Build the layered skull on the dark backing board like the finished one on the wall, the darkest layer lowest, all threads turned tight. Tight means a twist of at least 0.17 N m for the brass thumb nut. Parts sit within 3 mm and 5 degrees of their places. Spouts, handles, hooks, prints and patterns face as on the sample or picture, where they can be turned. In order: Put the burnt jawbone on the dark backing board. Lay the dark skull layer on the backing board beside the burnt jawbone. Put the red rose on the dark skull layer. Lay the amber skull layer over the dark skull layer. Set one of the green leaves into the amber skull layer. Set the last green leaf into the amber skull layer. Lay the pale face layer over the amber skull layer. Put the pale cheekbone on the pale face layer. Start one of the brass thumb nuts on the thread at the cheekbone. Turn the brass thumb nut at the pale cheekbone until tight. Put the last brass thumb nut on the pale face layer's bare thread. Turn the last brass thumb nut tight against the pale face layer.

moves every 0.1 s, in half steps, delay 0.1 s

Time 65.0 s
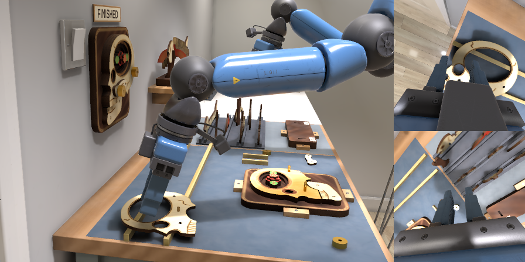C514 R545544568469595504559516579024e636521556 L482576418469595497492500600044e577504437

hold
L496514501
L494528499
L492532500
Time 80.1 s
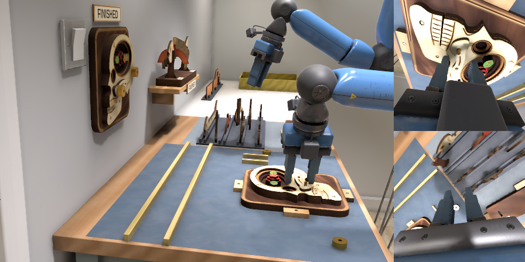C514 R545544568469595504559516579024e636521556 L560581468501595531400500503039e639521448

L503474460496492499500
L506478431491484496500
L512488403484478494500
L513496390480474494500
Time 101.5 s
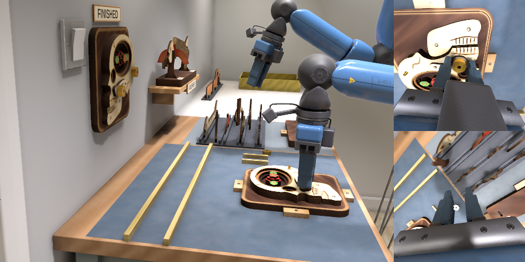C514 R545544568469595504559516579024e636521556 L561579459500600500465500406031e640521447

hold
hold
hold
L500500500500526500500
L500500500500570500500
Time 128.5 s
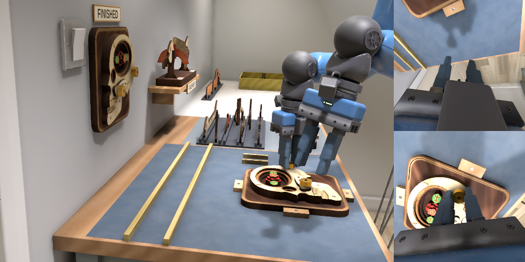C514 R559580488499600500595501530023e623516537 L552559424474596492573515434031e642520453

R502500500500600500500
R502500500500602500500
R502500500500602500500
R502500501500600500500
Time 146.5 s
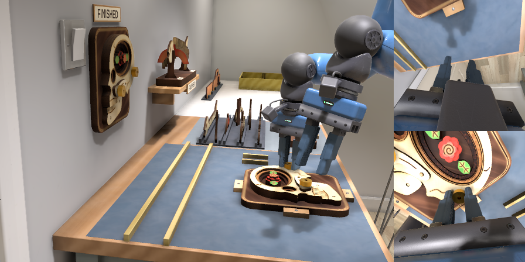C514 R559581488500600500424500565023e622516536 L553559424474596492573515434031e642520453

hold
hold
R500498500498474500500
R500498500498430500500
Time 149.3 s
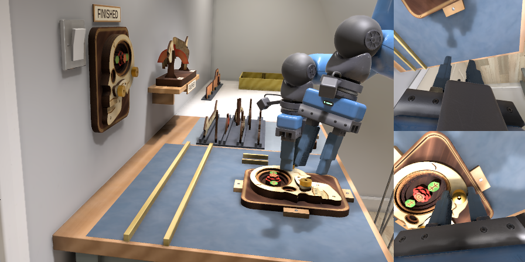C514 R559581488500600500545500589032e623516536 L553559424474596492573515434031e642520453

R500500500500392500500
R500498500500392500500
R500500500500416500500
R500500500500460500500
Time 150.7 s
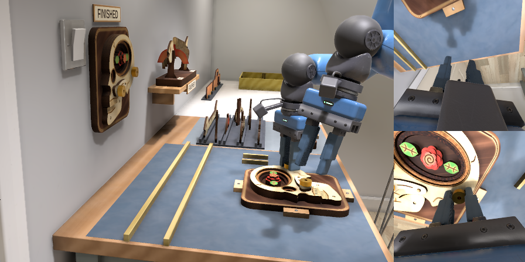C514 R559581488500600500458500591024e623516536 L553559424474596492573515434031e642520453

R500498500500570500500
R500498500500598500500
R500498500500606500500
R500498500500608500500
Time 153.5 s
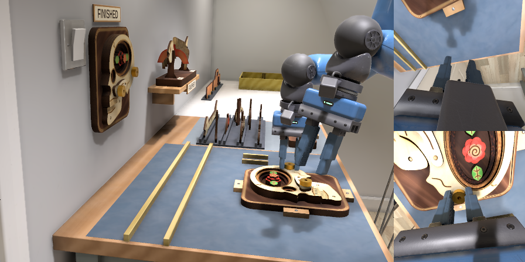C514 R559581488500600500405500531024e623516536 L553559424474596492573515434031e642520453

R500500500500540500500
hold
hold
R500500500500500500510
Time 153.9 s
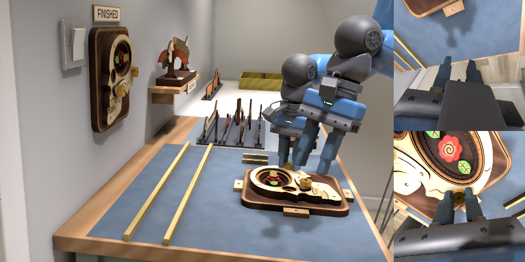C514 R559581488500600500424500564024e623516536 L553559424474596492573515434031e642520453

R500500500500500500507
hold
hold
R500500500500492500500
R500498498500456500500
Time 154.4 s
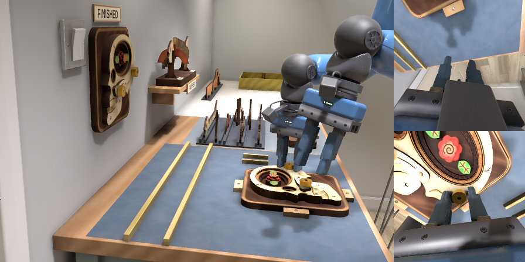C514 R559581488500600500424500564031e623516536 L553559424474596492573515434031e642520453

R500498500500416500500
R500500500500400500500
R500500500500396500500
R500498500500396500500
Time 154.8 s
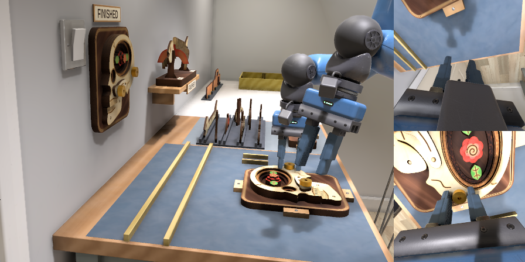C514 R559581488500600500400500507031e623516536 L553559424474596492573515434031e642520453

R500498500500396500500
R502500500500396500500
R502500500500396500500
R500500500500398500500
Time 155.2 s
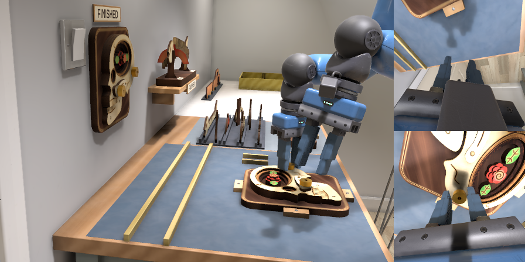C514 R559581488499600500420500441031e623516536 L553559424474596492573515434031e642520453

R500500500500398500500
R500498500500396500500
R500498500502396500500
R500500500502396500500
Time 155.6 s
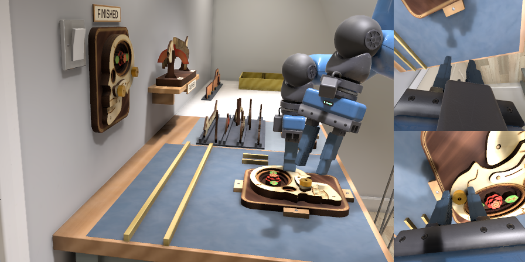C514 R559581488500600500496500400031e623516536 L553559424474596492573515434031e642520453

R500500500500396500500
R500500500500398500500
R500500502500396500500
R500498500500396500500
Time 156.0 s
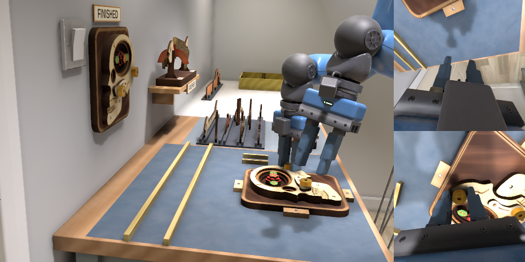C514 R559581488500600500561500421031e623516536 L553559424474596492573515434031e642520453

R500498500500396500500
R500498500500396500500
R500500500500404500500
R500500500500440500500
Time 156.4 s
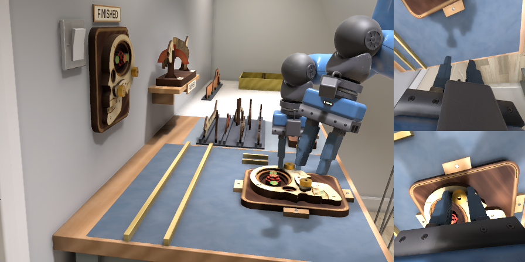C514 R559581488500600500600500497031e623516537 L553559424474596492573515434031e642520453

hold
hold
hold
R500500500500500500493
hold
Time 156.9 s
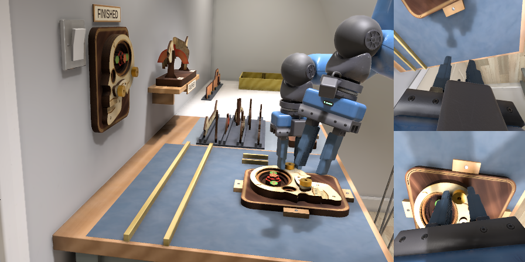C514 R559581488500600500599500515031e623516536 L553559424474596492573515434031e642520453

hold
hold
R502500500500500500493
hold
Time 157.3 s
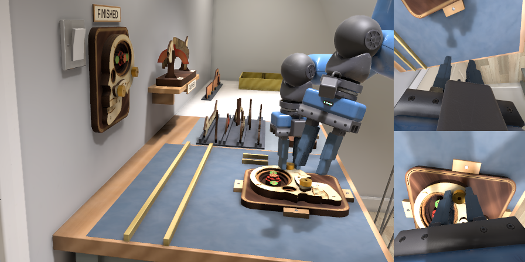C514 R559581488500600500599500515024e622516536 L553559424474596492573515434031e642520453

R502500500500500500493
R502500500500500500504
R502500500500524500500
R502500500500568500500
R502500500500596500500
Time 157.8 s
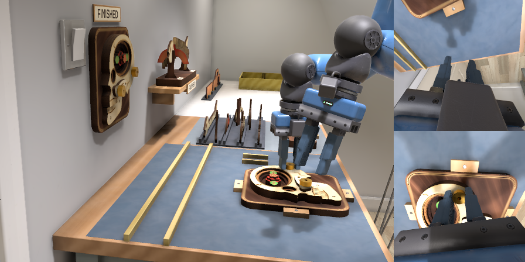C514 R559581488500600500600500500024e623516536 L552559424474596492573515434031e642520453

R502500500500604500500
R500500500500606500500
R500498500500606500500
R500498500500604500500
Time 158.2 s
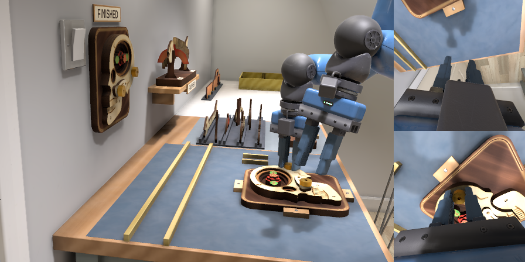C514 R559581488500600500562500422024e623516536 L553559424474596492573515434031e642520453

R500498500500604500500
R500498500500604500500
R500498500500606500500
R500498500500606500500
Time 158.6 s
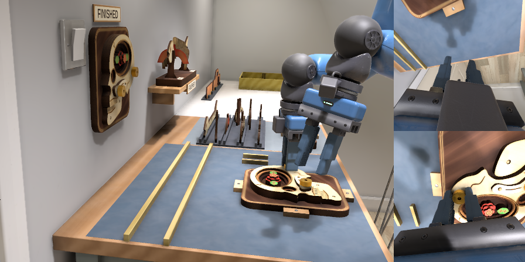C514 R559581488500600500497500400024e623516536 L553559424474596492573515434031e642520453

R500498500500606500500
R500498502500606500500
R500500502500606500500
R500500502500606500504
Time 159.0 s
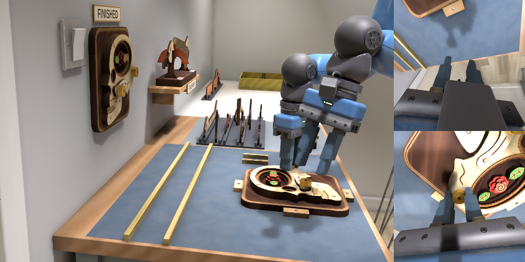C514 R559581488500600500426500433023e623516536 L553559424474596492573515434031e642520453

R502500500500608500500
R502500500500584500504
R502500500500540500500
hold
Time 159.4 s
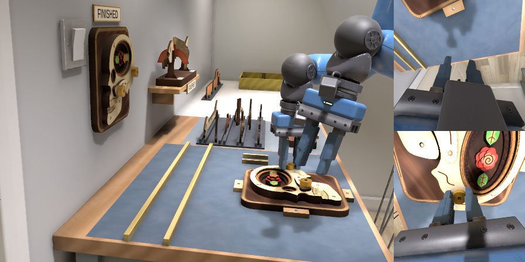C514 R559581488500600500400500493024e622516536 L553559424474596492573515434031e642520453

hold
hold
hold
R500500502500538500500
R500500502500576500500
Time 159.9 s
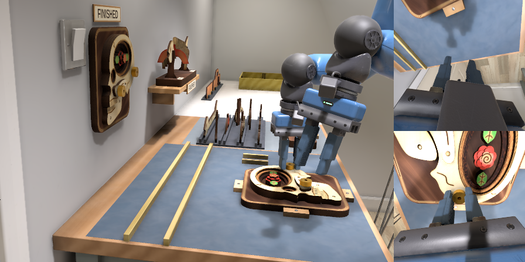C514 R559581488500600500400500499024e622516536 L552559424474596492573515434031e642520453

R502500500500586500500
R502498500500582500500
R500498500500552500500
R500500500498518500500
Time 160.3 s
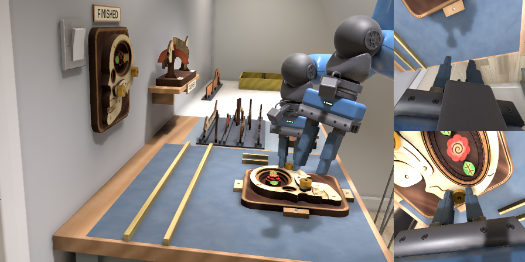C514 R559581488500600500416500555024e622516536 L552559424474596492573515434031e642520453

hold
R500500500500502500500
hold
hold
R500500500500500500510
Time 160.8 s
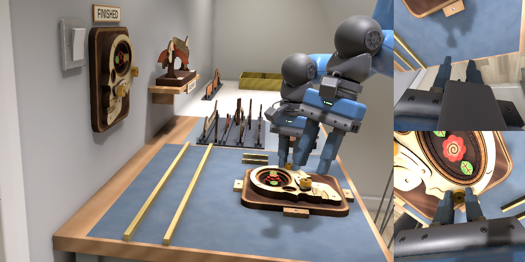C514 R559581488500600500419500558024e623516536 L553559424474596492573515434031e642520453

R500500500500500500507
hold
hold
R500498500
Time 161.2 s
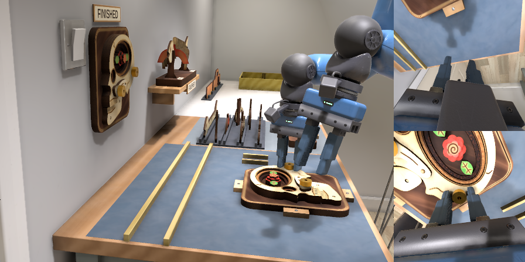C514 R559581488500600500419500558031e623516536 L553559424474596492573515434031e642520453

hold
hold
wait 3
R507486504497498505500
R517470510494496508500
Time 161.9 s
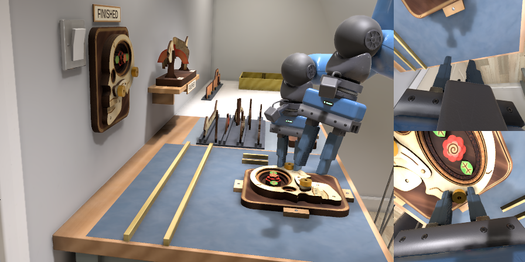C514 R559581488500600500419500558031e623516536 L553559424474596492573515434031e642520453

R530462522489492515500
R542458531487490522500
R552456539485488524500
R557456542487486522500
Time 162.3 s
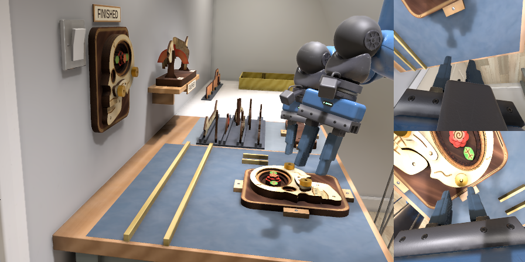C514 R565573493489599492416495554031e635520546 L552559424474596492573515434031e642520453

R560454545492484516500
R563454547496484511500
R560460543501486504500
R552470537504488499500
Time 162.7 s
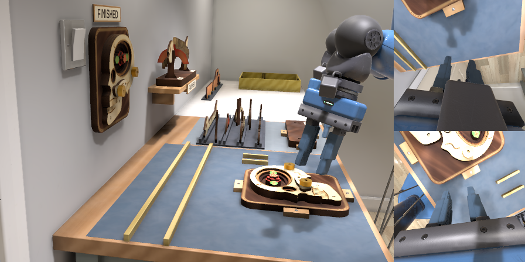C514 R578563503477596483411487545031e654521560 L553559424474596492573515434031e642520453

R537486526504490499500
R522500515504494499500
R510504508
hold
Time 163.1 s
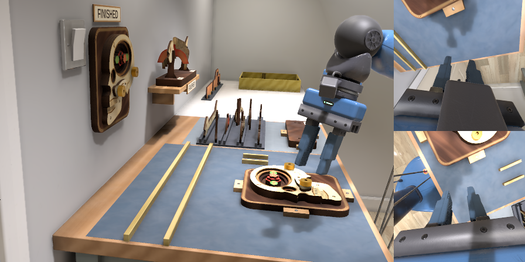C514 R587559509479596484408486538031e661520566 L553559424474596492573515434031e642520453

hold
hold
hold
hold
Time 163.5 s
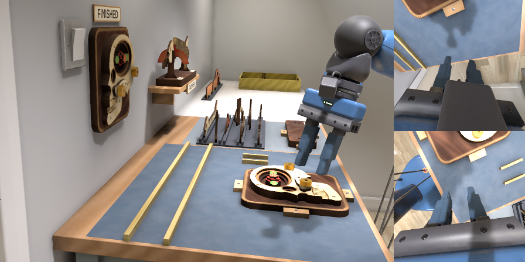C514 R587559509479596484408486537031e661520566 L553559424474596492573515434031e642520453

hold
hold
hold
hold
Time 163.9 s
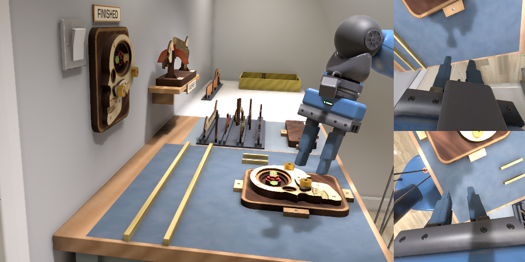C514 R587559509479596484408486538031e661520566 L553559424474596492573515434031e642520453

done
